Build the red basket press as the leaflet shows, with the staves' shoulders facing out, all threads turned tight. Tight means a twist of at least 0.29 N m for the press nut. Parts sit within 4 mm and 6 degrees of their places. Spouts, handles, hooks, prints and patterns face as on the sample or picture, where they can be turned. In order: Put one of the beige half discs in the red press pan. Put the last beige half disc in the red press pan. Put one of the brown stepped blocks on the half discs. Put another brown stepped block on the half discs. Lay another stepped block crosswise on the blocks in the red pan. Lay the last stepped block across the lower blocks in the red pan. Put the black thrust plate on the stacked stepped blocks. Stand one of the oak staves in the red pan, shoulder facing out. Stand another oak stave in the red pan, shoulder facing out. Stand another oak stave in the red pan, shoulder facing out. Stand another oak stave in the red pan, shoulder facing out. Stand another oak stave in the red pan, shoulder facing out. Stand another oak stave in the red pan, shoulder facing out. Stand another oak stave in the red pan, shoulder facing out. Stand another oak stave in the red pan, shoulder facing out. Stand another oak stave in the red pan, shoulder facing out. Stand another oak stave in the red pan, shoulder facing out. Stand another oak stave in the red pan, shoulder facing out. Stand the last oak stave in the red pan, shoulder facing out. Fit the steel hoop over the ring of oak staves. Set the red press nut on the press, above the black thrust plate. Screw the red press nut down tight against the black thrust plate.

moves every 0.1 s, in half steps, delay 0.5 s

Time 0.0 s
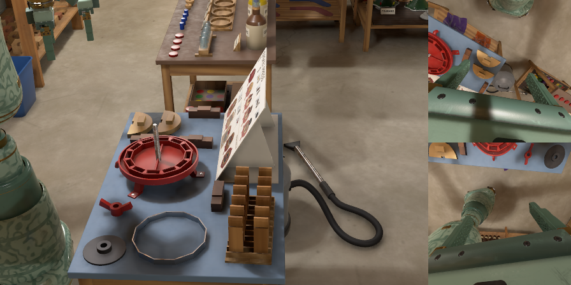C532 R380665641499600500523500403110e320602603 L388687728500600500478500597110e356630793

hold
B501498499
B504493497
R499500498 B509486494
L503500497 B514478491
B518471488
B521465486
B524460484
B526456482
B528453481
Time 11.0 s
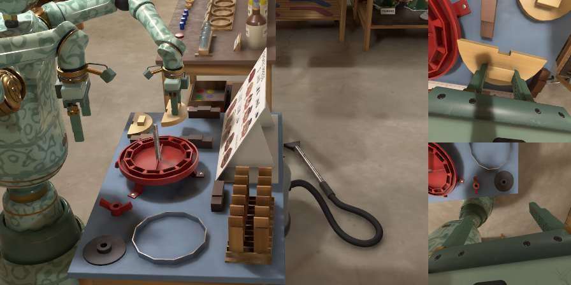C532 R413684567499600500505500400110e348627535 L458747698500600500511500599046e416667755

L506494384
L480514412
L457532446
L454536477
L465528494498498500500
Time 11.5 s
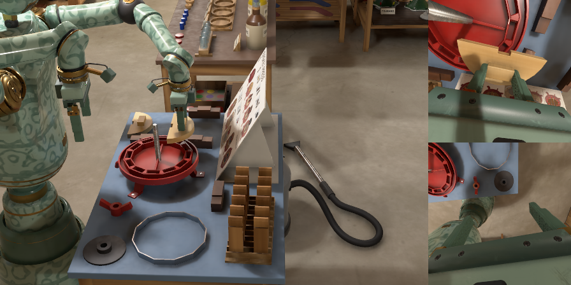C532 R413684567499600500505500400110e348627535 L465742666499600501508500600046e426667724

L480514501
hold
hold
hold
hold
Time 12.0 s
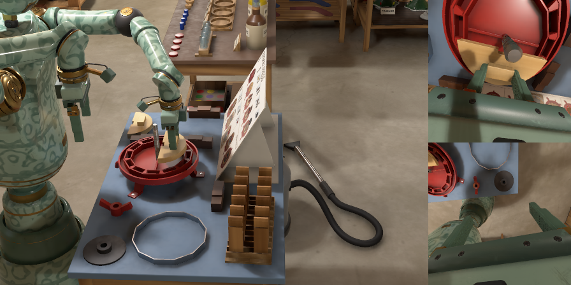C532 R413684567499600500505500400110e348627535 L459746646500600500508500600046e426671708

L500506500
L498514500500502500500
L498520500
L500520500
L500524500
L500524500
L500520502
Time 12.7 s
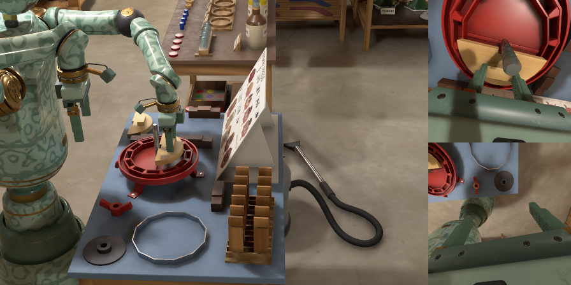C532 R413684567499600500505500400110e348627535 L457748646500600500507500600046e426672709

L498514500
L498506500
hold
hold
L500500500500500500512
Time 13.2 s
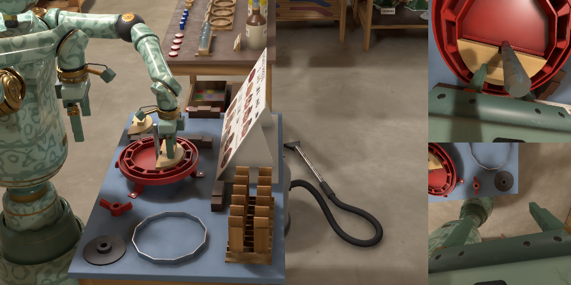C532 R413684567499600500505500400110e348627535 L457754646500600500508500600046e426676708

hold
L498498500
L498494500
L500474500
L500448500
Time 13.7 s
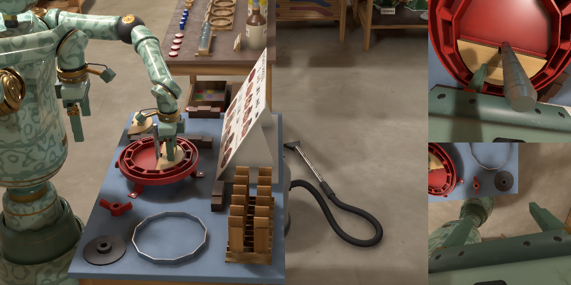C532 R413684567499600500505500400110e348627535 L457756646500600500508500600046e426677708

L500410500
L499384504502500500508
L494374513
L488386526
L474420555
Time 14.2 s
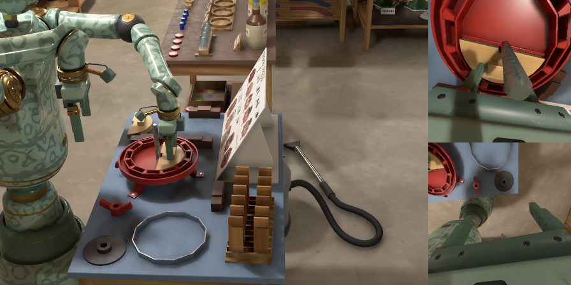C532 R413684567499600500505500400110e348627535 L457753646500600500508500600058e426676708

L463458585
L453494609
L448518618500498502500
L445530622
L445530622500500502500
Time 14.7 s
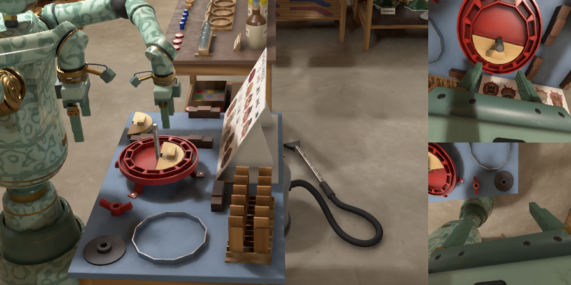C532 R413684567499600500505500400110e348627535 L455725650501600500508500600066e424658713

L445530622
L445532622
L444540620
L447550614
L453570601
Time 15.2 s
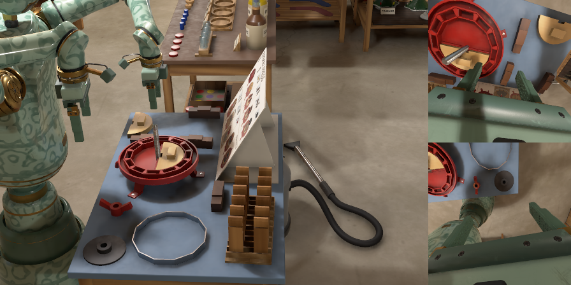C532 R413684567499600500505500400110e348627535 L443726678501600500508500600066e419653741

L459588588
L468598566
L477596546
L486574527
L492546513
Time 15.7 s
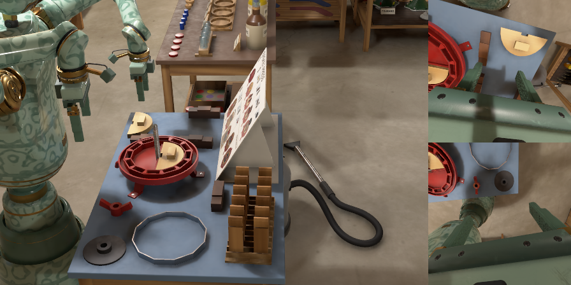C532 R413684567499600500505500400110e348627535 L430736708501600500508500600066e404657770

L497520507
hold
hold
hold
hold
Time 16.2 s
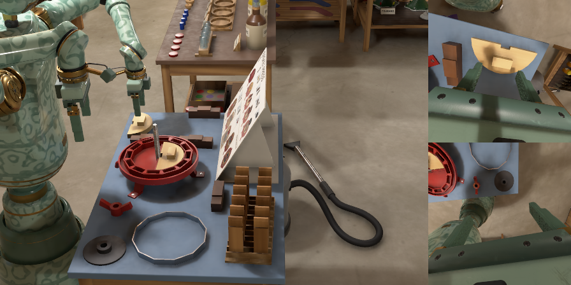C532 R413684567499600500505500400110e348627535 L424758722500600500508500600066e396670779

L500514502
L503530504
L503542504e504530499
L502544502e500542500
L500534502e500530500
L500522500
L500510500
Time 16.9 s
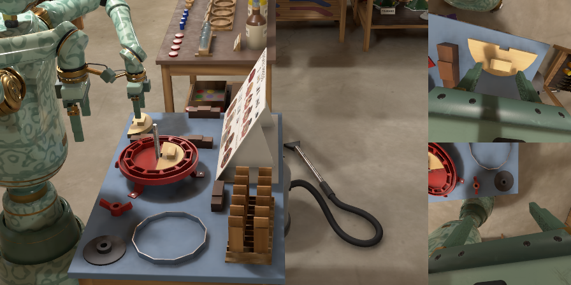C532 R413684567499600500505500400110e348627535 L424761722500600501508499600066e396671779

L500504500498498498460
L500500500498498498460
L498502500500500500460
L500502500500502500490
L500498500500500500490
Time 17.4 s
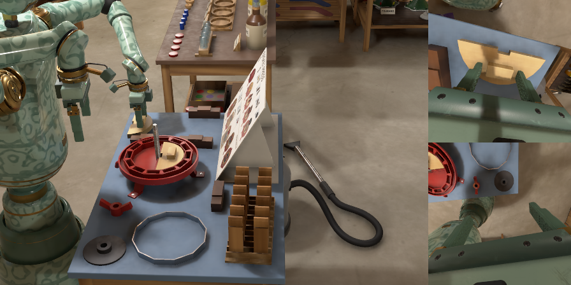C532 R413684567499600500505500400110e348627535 L424770723500600501508499600066e397678779

L500482498500500500490
L499458494500496500500
L501434482500476500500
L505420467500452500500
L505426453500428502500
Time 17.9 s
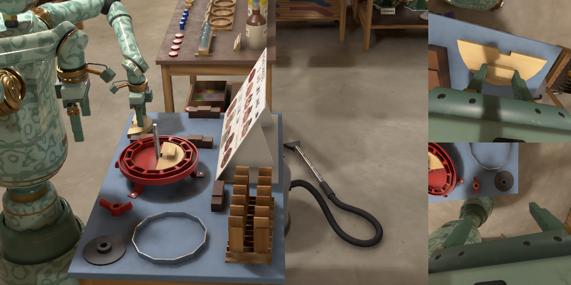C532 R413684567499600500505500400110e348627535 L424771723501600500508500600046e396679779

L506442446500410502500
L506462438500402500500
L507476430500402500500
L506486424500402500500
L506490424498400500500
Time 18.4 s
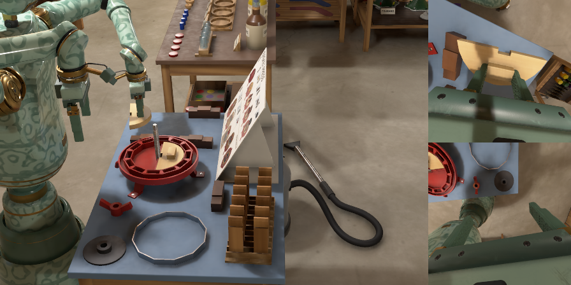C532 R413684567499600500505500400110e348627535 L425757718501600500484500599046e396674779

L506492424498400498500
L506492424498400498500
L506492424500400500500
L506492424500400500500
L506492424500402498500
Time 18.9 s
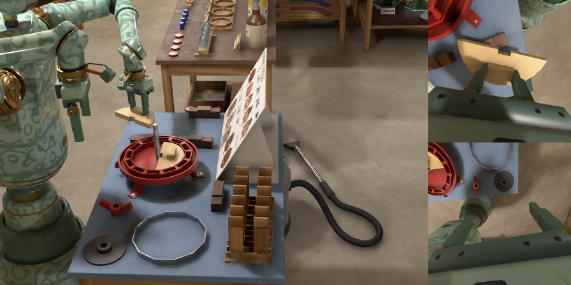C532 R413684567499600500505500400110e348627535 L427749700500600501414500551046e407676770

L506492424498402498500
L506490424498400498500
L506490424498400500500
L506492422500404500500
L506494422500412498500
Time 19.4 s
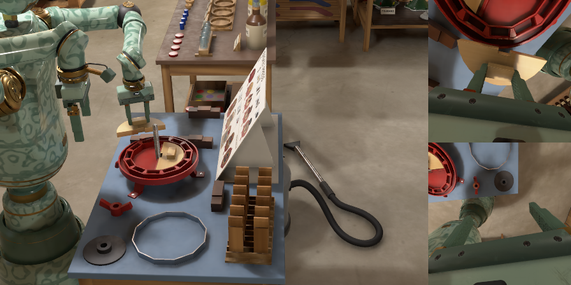C532 R413684567499600500505500400110e348627535 L428747681500600500406500465046e417683754

L510496423500434498500
L517502430498460498500
L521510452498482498500
L521516478
L514512496500500500500
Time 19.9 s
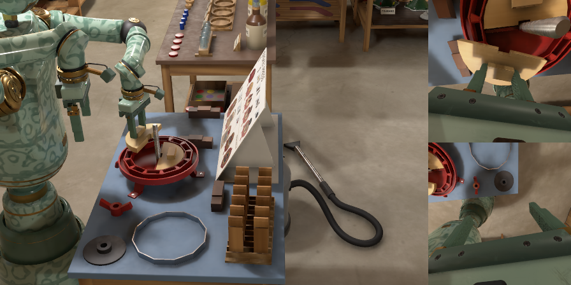C532 R413684567499600500505500400110e348627535 L430745661500600501467501406046e423691735

hold
hold
hold
hold
hold
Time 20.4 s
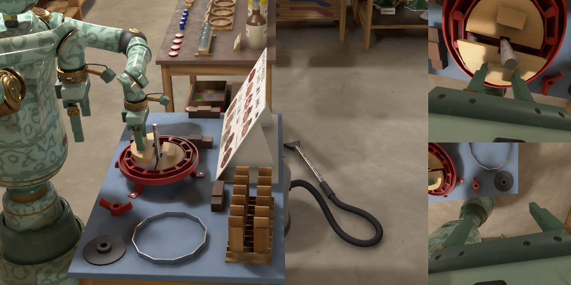C532 R413684567499600500505500400110e348627535 L434747648501600500493500400046e424694720

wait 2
L498506502
L498514502
L498520502500502502500
L498520502
L498524500500500500500
L498526500
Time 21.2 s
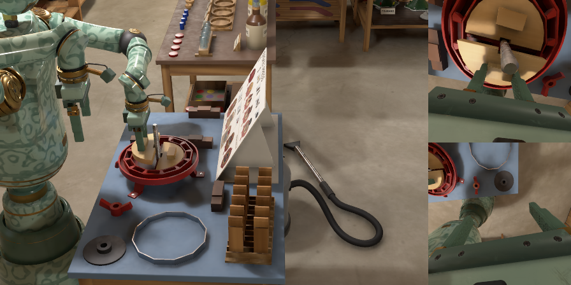C532 R413684567499600500505500400110e348627535 L434748648501600500492500400046e424695720

L500522500
L502514500
L500506500
hold
L498500500
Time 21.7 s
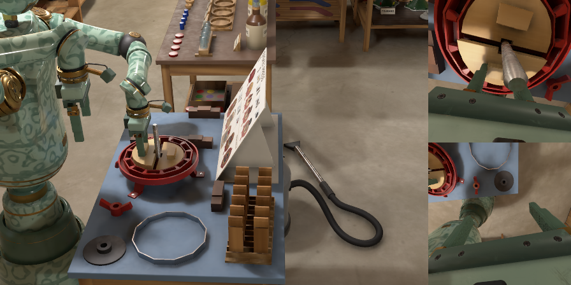C532 R413684567499600500505500400110e348627535 L434754649500600501492501400046e423698720

hold
L498500500500500500512
hold
L500498500
hold
L500492500
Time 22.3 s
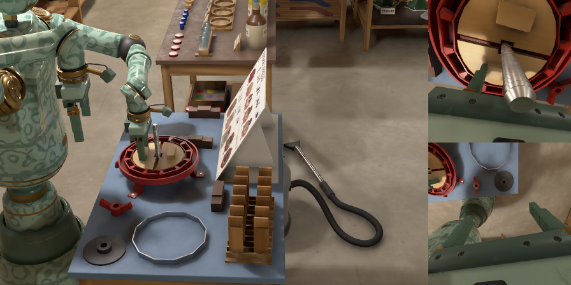C532 R413684567499600500505500400110e348627535 L434757649500600501492501400046e423699720

L500478502
L499462506
L502444526500500502500
L504436550501500506500
L507434580500498512500e499466571
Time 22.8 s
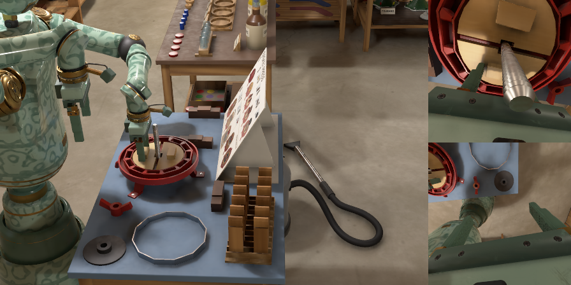C532 R413684567499600500505500400110e348627535 L434756648500600501492501400058e423699720

L508440602501498516484e490468589
L509448616503498518500e483466596
L509456618503498516500
L509480608502498514500
L509510596502500510500
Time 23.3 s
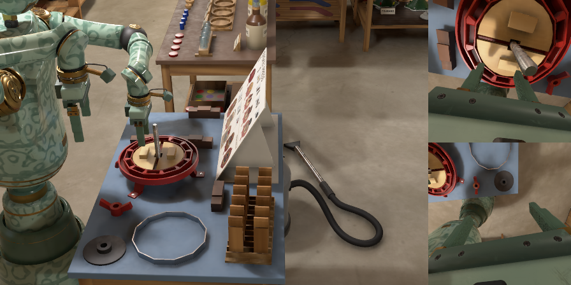C532 R413684567499600500505500400110e348627535 L435744655498600501492501400058e424693725

L505554570
L503588544
L501602520
L501594506
L498570500
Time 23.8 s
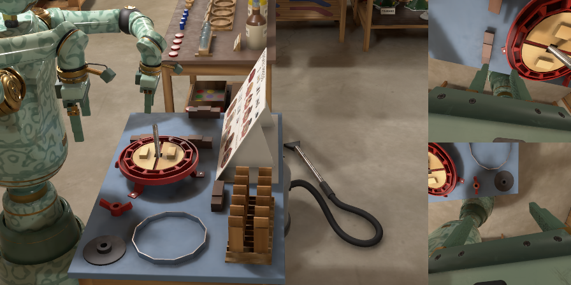C532 R413684567499600500505500400110e348627535 L437734683485599501494500400042e419685749

L498542500
L500518500
L500506500
hold
hold
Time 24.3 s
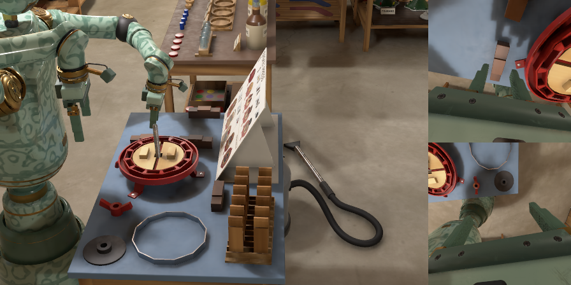C532 R413684567499600500505500400110e348627535 L438754692483599501493500400042e414695755

L500514500
L500528500
L498538500
L498540500
L498532498
L500522498
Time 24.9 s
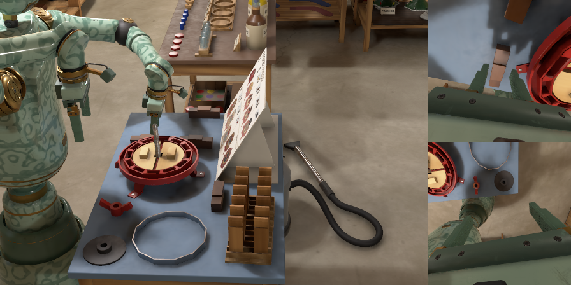C532 R413684567499600500505500400110e348627535 L438760692484599501494500400042e413698755

L500510500500500500500
L498504500500500500460
L498500500500498500460
L500498500500500500460
L500498500500500500490
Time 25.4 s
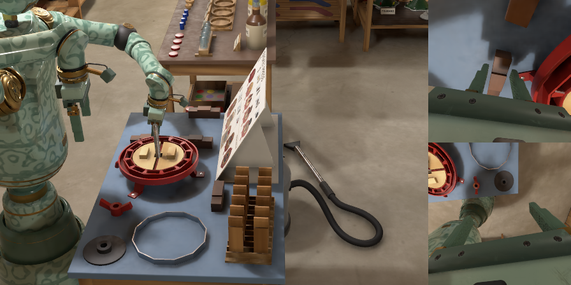C532 R413684567499600500505500400110e348627535 L438769692483599502494500400042e412703753

L500494500500500500490
L498476500500500500490
L500450500
L503416495
L508394487e518450497
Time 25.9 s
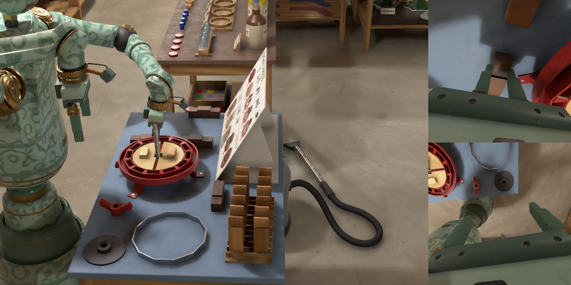C532 R413684567499600500505500400110e348627535 L438770692483599502494500400029e412703753

L522396460500502502500
L536412431
L546434408
L550454395
L544486398500502498500
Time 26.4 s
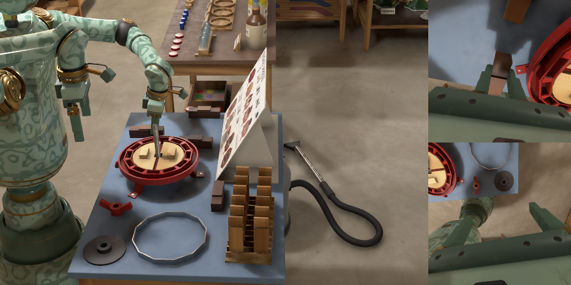C532 R413684567499600500505500400110e348627535 L439758691484599501494500400029e413698754

L534516409
L522530436
L512526462
L505514483
hold
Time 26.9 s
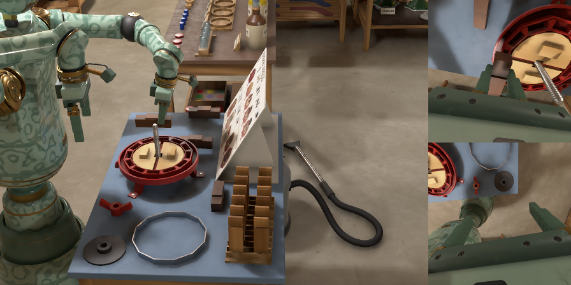C532 R413684567499600500505500400110e348627535 L449740670482598502493501400029e423687736

hold
hold
L498506498500498500500
L497514496
L497518496
